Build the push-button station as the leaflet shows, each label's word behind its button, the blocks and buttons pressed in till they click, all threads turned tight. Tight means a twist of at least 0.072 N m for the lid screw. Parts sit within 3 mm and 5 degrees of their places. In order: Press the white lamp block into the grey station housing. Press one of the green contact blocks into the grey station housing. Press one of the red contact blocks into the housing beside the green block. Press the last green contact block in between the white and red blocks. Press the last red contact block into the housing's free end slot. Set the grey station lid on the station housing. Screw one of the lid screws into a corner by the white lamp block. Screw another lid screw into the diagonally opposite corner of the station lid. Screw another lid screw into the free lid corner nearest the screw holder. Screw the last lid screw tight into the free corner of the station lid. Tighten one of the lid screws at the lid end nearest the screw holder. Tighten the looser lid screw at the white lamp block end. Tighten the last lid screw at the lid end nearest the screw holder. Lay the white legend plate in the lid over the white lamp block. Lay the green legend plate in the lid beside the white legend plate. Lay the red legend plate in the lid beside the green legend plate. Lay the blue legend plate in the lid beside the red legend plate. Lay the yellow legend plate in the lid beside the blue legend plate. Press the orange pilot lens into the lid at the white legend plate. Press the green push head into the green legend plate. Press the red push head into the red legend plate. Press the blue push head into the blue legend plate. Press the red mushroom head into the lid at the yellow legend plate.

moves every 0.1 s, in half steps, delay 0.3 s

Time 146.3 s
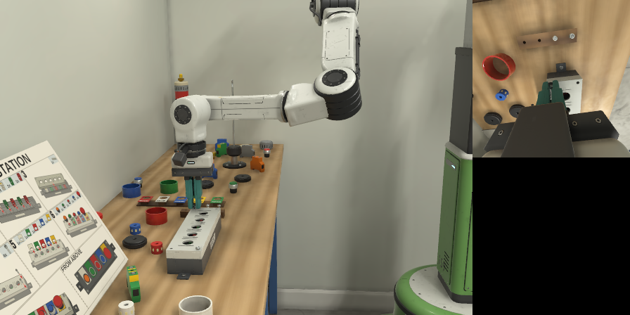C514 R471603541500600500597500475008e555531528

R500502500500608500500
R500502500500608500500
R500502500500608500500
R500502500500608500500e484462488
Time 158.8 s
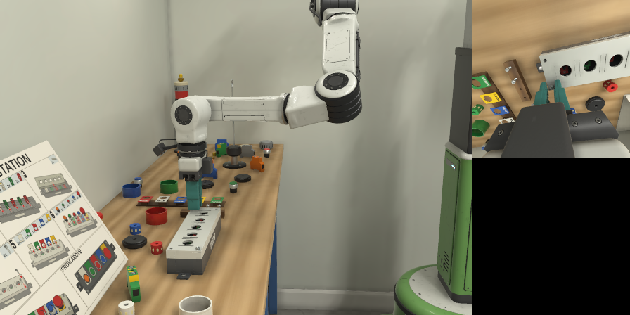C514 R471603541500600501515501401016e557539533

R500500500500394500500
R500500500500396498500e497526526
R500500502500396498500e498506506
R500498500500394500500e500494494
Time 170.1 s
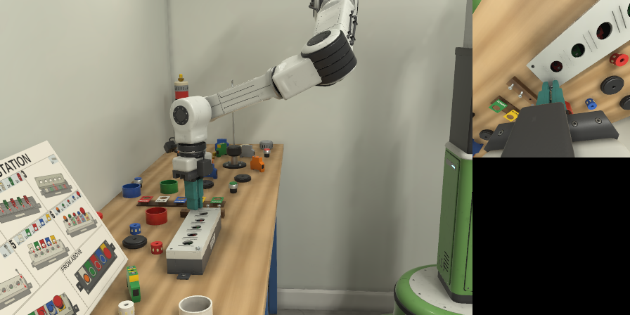C514 R472603540500600499421500439008e547509519

R500498502500608500500
R500498502500608500500
R500498502500606500500e482466498
R500498502502608500500e494494500
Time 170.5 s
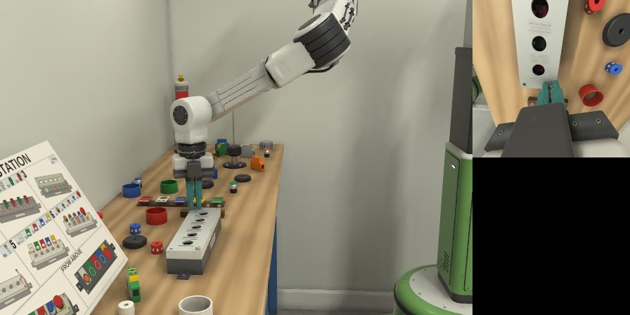C514 R471603540500600500401500514008e542501518

R500498502502608500500e498498500
R500498502500606500500e504504500
R500498502500606500500e500498500
R500498502500608500500e504504500
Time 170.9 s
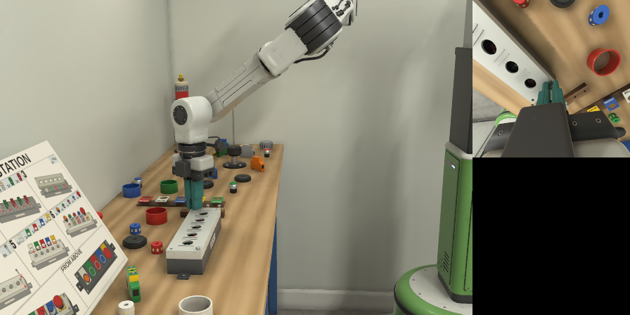C514 R471603541500600500434500575008e540497518

R500498502500602500510e500500500
R500498500500570500508
R500498500500536500500
R500498500500514500500
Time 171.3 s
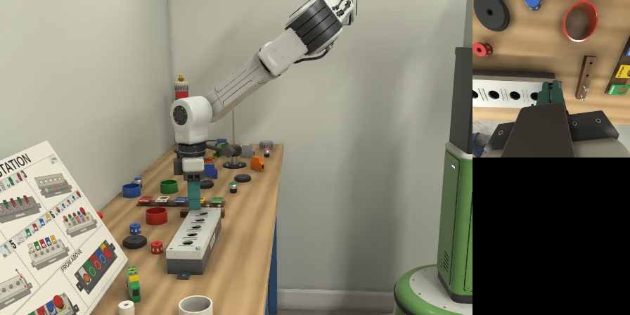C514 R471603541500600500508500600008e540498518

hold
hold
hold
hold
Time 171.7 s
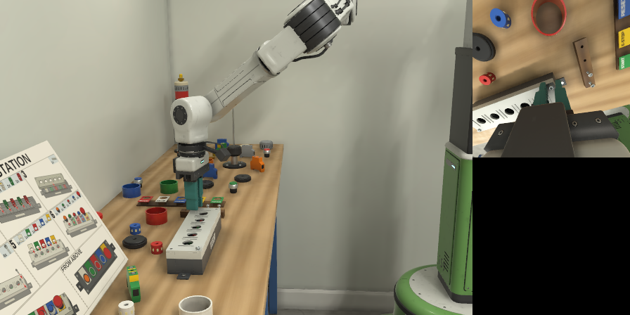C514 R471603541500600500533500595016e539496518

hold
R502498500500456500500
R502498500500410500500e520532500
R500500500500394500500
R500500502500394500500
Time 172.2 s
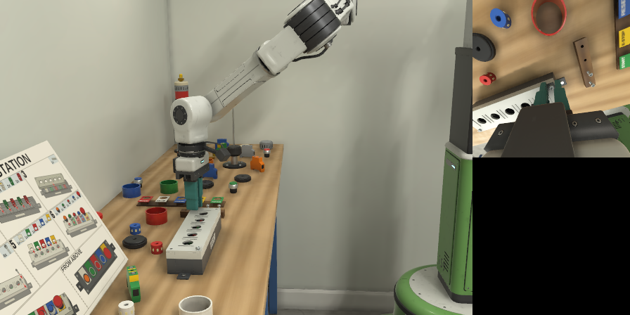C514 R471603541500600500520500598016e540497518

R500500500500392500500e520542506
R500500500500392500500
R500500500500394500500
R502500500500394500500e522544510
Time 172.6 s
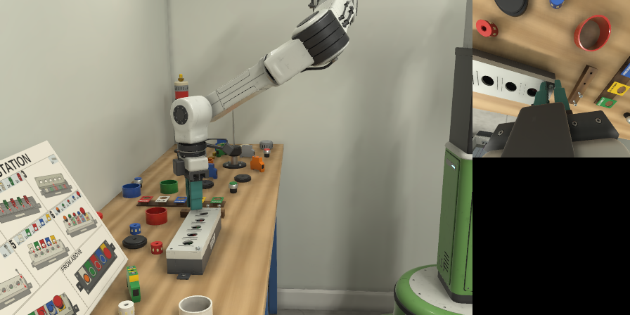C514 R471603541500600500443500583016e545506519

R502500500500392500500
R500500500500392500500
R500500500500394500500e518548518
R500500500500394500500
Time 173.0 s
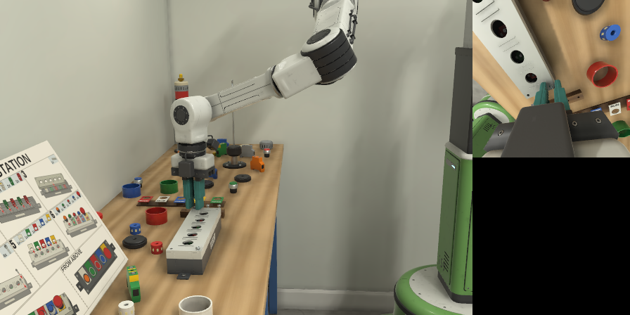C514 R472603541500600500401500517016e550515520

R500498500500392500500
R500498502500392500500
R500500502500394500500e513550528
R500500500500394500500
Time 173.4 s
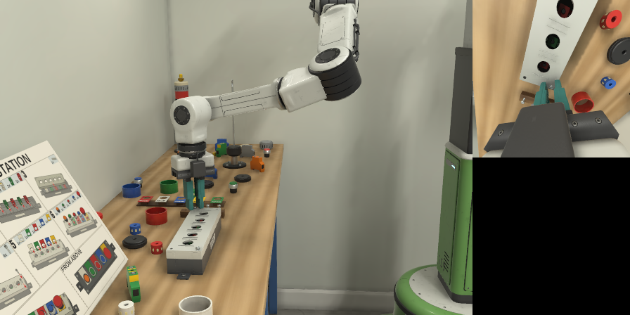C514 R471603541500600500426500432016e553524524

R500500500500394500500
R500500500498394500500e507552534
R500500500498392500500
R500500500500392500500
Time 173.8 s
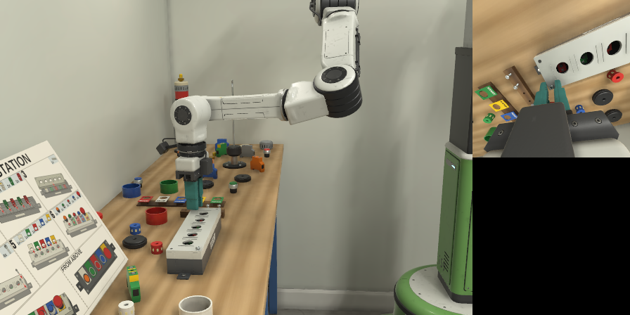C514 R471603541500600501487501401016e556535530

R500500500500394500500
R500500502500394500500
R502500502500394500500e499528530
R502500500500394498500e498506508
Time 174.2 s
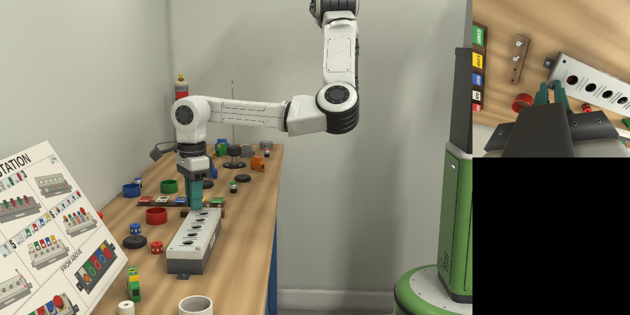C514 R471603541500600500563500422016e557545539

R500500498500392500500e498496498
R498500500500392500500e500502502
R500500502500394500500e498506506
R500500502500394500500
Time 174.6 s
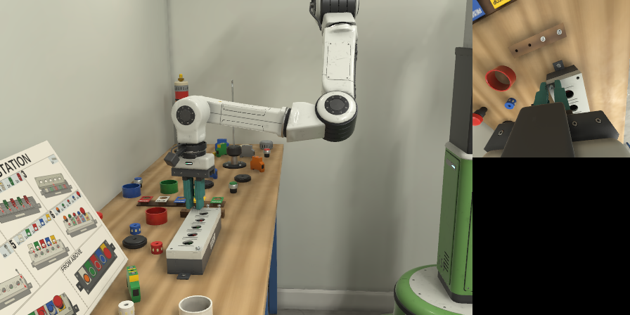C514 R471603541500600500600500491016e557549542

R500498500500392500500
R500500500500398498484
R500500500500430498500
R502500502500466500500e498508510
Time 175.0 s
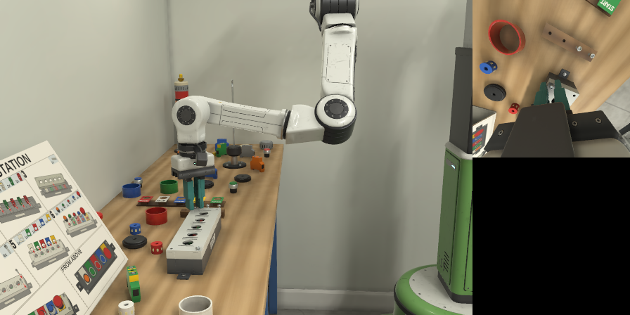C514 R471603541500600500569500573016e556553547

R502498500498486500500
hold
hold
R500500502
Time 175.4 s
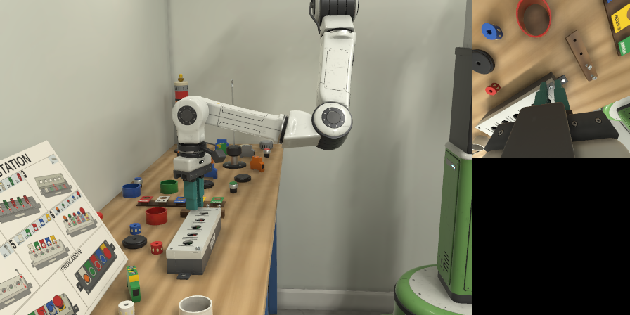C514 R472603541500600500548500588009e556556551

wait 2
R500500502502546500500
R500500502502590500500
R500500502500606500500
R500500502500606500500
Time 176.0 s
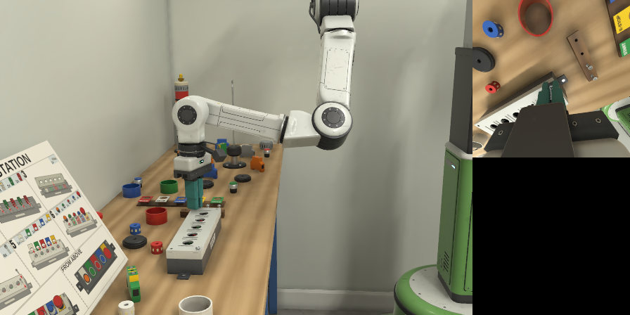C514 R472603541500600499552500586008e556555550

R500500502502608500500
R500500502502608500500
R500500502500606500500
R500500502500606500500
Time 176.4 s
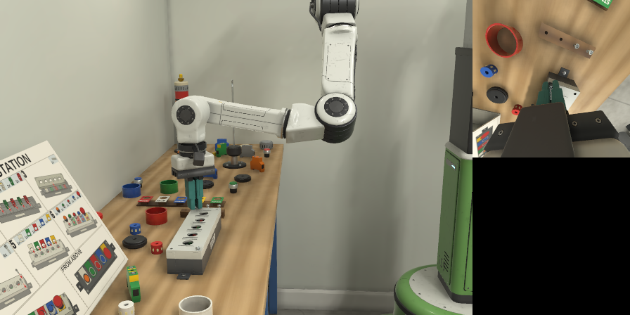C514 R471603540500600500597500524008e557546540

R500500502500606500500
R500500502500606500500
R500500502500606500500
R500500502500608498500
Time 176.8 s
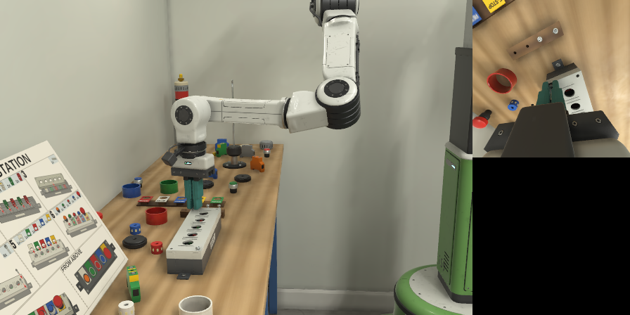C514 R471603541500600500584500446008e556535531

R500500502500608498500
R500500502500606500500e486456480
R500500502500606500500
R500500502500606500500
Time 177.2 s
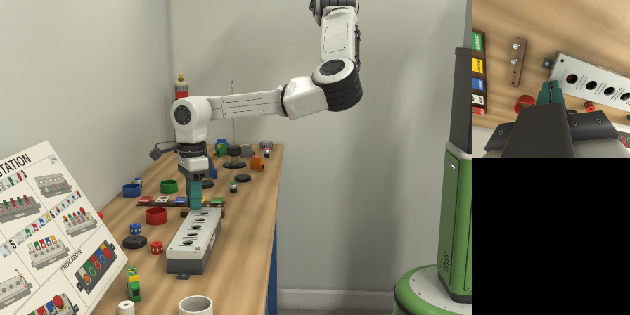C514 R471603541500600500510500401008e553524524

R500500500500606500500e482458484
R500500500500608498500
R500500500500608498500
R500500500500606500500e482462492
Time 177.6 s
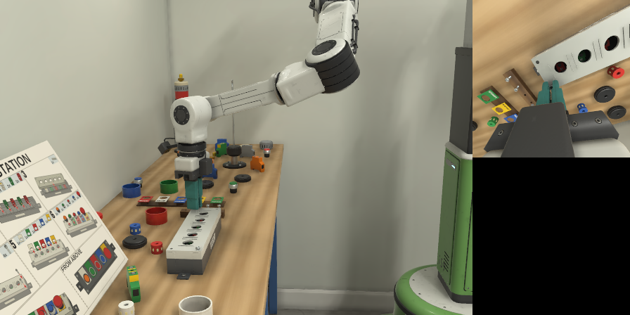C514 R471603541500600500436500423008e550514520

R500500500500606500500
R500498500500606500500
R500498500500606500500e480464496
R500498500500606500500
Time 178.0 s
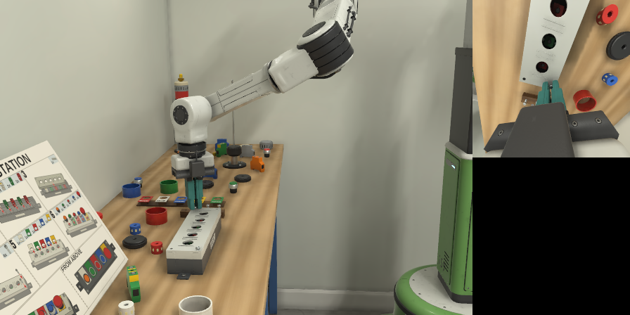C514 R471603541500600500401500483008e545506519

R500498500500608500500
R500498500500608500500e492490500
R500498500500606500500e498500500
R500498500500606500500e504506500
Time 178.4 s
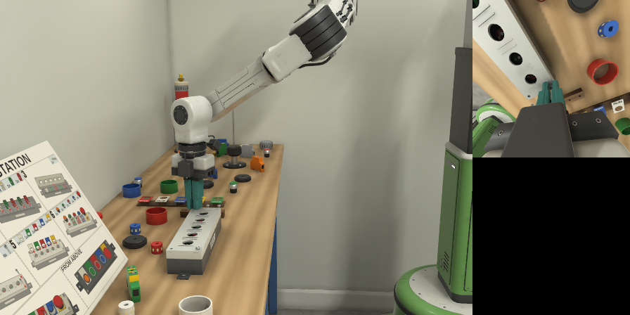C514 R472603541500600500419500559008e540497518

R500498500500608500500e498498500
R500498500500602500510e504506500
R500498500500570500508e508510500
R500498500500536500500
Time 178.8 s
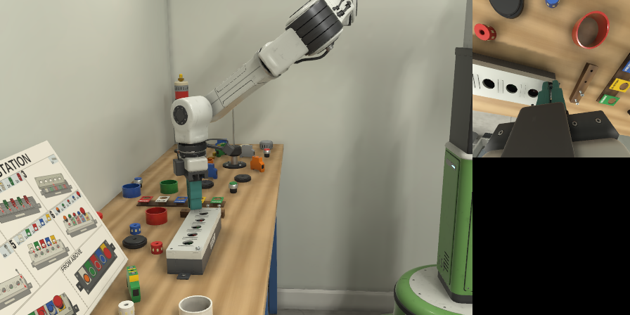C514 R472603541500600500486500599008e540498518

hold
hold
R500500500500500500500
hold
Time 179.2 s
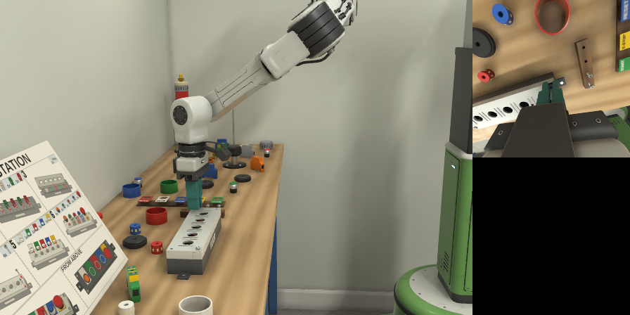C514 R471603541500600500530500595012e541499518

hold
hold
R500484502500490500503
R502468504500478500500
R504462508500458500500
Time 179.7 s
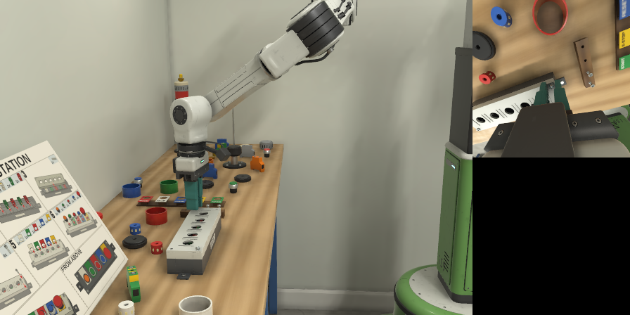C514 R471603541500600500530500596016e541499518

R504464514500438500500
R507472524500420500500e520514498
R511480532500410500500e524528499
R513486536500404500500e522534502
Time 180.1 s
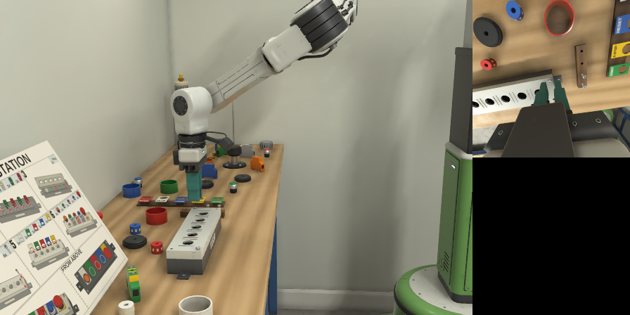C514 R472596542500600500501500600019e543496517

R513492536500402500500e518536504
R513498536500402500500e518544508
R513500536500404500500e518552512
R513504536500410500500e516552514
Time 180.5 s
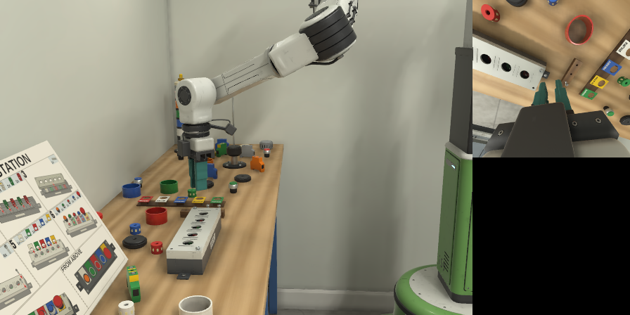C514 R475593550500600500436500577019e548503517

R511508536500420500500e512552516
R511512532500432500500
R509518526500448500500
R506522516500470500500
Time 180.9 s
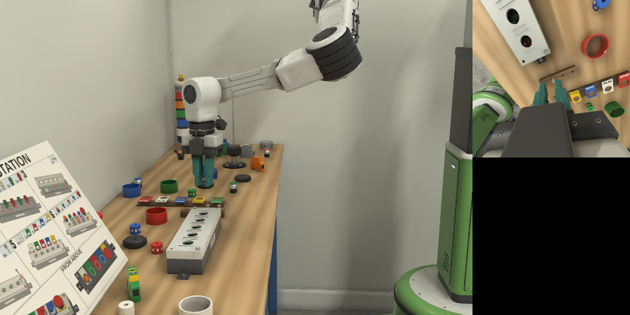C514 R477593557500600500402500520019e552514520

R504522508500488500500
R502514504500496500500
hold
hold
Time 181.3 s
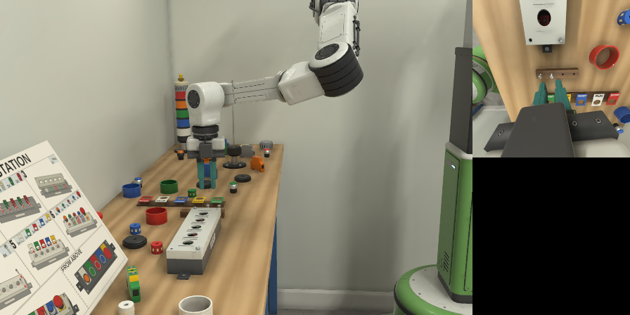C514 R479598561500600500400500494019e553521522

hold
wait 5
R500516500
R498534500
R496540500
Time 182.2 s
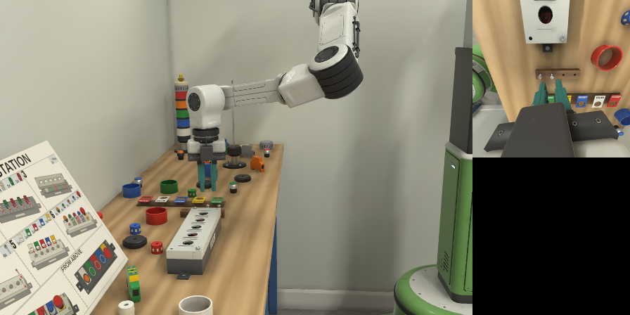C514 R479599561500600500400500494019e553521523

R498536500
R500526500
R500518500
R500512500
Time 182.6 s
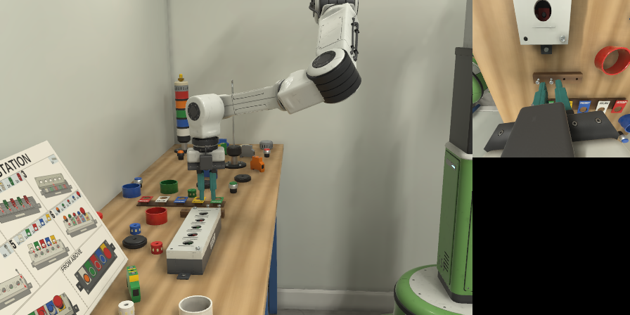C514 R478606561500600500400500494019e552524524

R500506500e504510504
R500502502
hold
hold
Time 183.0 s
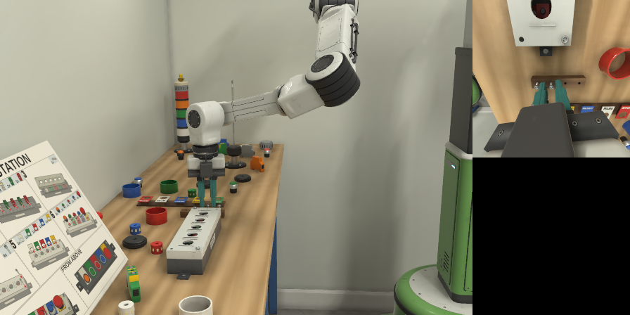C514 R478609561500600500400500494019e552526525

R500498498500500500481
hold
R500500500
hold
hold
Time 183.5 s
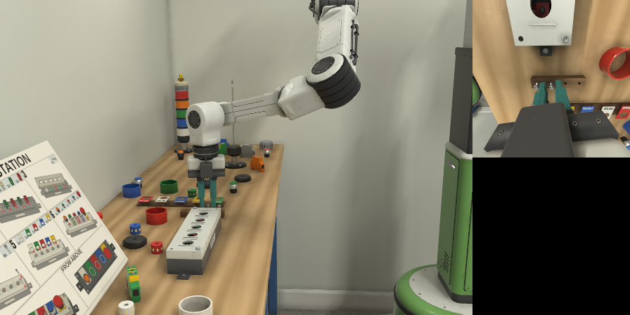C514 R478609561500600500400500494019e552526526

hold
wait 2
R500480500
R500460500500498500500
R500446500500490500500
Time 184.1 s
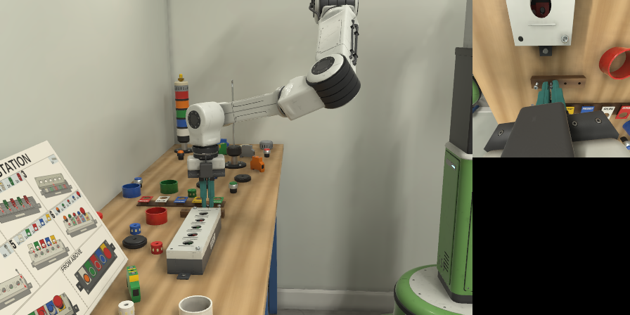C514 R478609561500600500400500494008e552527526

R502442500502476500500
R502450498502448500500e516506502
R502464496500424500500e518526512
R502472494500412500500e518536518
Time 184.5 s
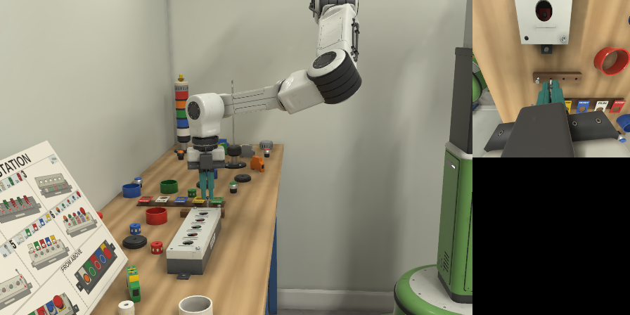C514 R478600561500600500401500488008e553522523

R502476492500408500500e518540520
R504478490500408498500e516540522
R504482488500408498500e515540524
R504484486500408500500
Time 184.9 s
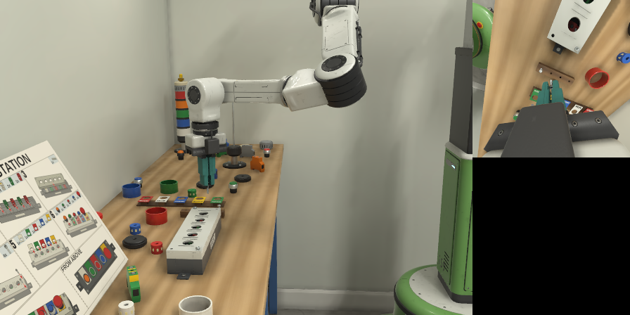C514 R478592560500600500423500437008e558529526

R506488486498408500500e512514510
R506490484498408500500e508496498
R506492482500408500500e508494496
R506492482500406500500e510490492
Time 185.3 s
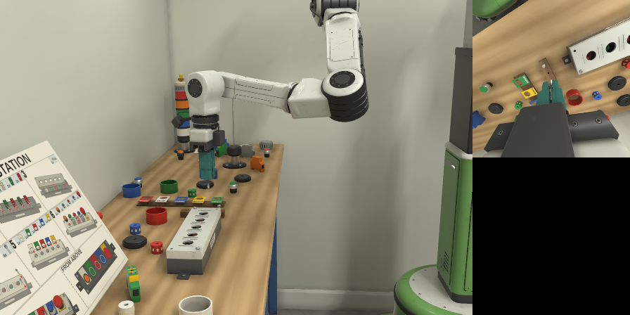C514 R479589557500600500481500402008e561536530

R506494482500406500500e510492494
R506496484500408500500e510492494
R506496482500408500500e510502502
R508496480500408500500e510500500
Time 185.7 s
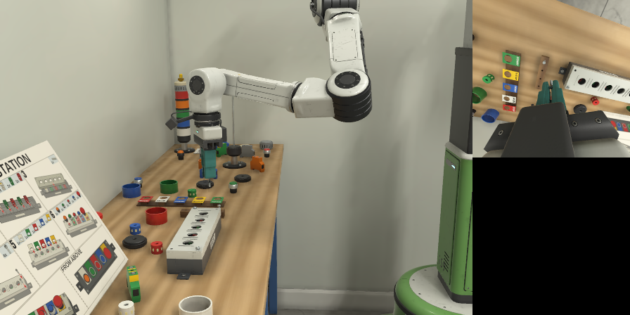C514 R480587553500600500549500413008e563534529

R508498480500408500500e512506502
R508500480500408500500e510500500
R506502480500408500500e510504504
R508502478500408500500e510500502
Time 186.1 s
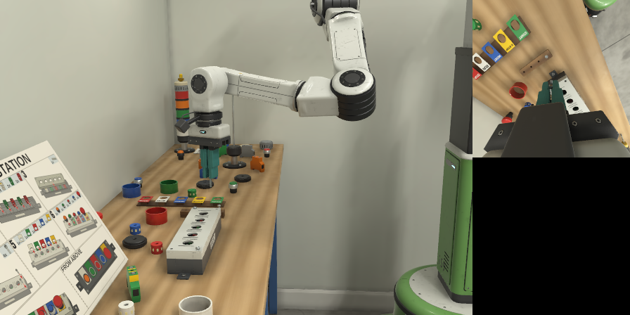C514 R482586549500600500593500464008e565535529

R508504478500408500500e510512508
R508504478500416500500
R508508480500426500500
R506510482500438500500
